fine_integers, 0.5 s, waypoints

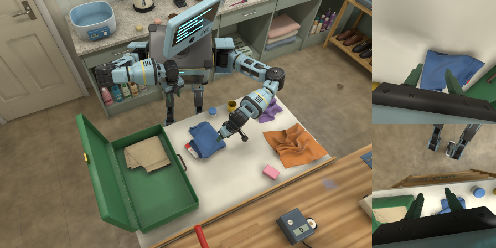R 312 -42 173, 0 0 -100, -53 85 0, 52. L 524 224 77, -10 -25 -96, 52 -84 17, 56. Base. Camera 1261 57 1240, -58 -2 -81, 0 100 -3
31216,-4237,17344,-8632,30199,58,5221,52359,22369,7661,28065,7780,-2417,5561,0,0,0

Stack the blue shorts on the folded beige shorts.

31202,-4249,17310,-8595,30223,49,5299,52192,22973,3211,27974,7744,-2459,5651,12,-5,-1
